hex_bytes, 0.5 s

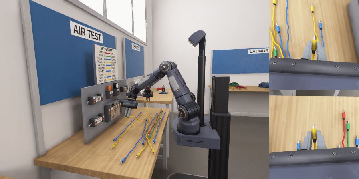R 143 369 1760, 9 82 57, 99 0 -17, 12. L -68 361 1164, -28 82 -50, -88 0 48, 12. Base. Camera 511, 0 14 99, 100 3 0

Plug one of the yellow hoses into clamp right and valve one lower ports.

5BE6F22AAA1B7FA4F5FFEA317F65645F9804AECFFF800800800
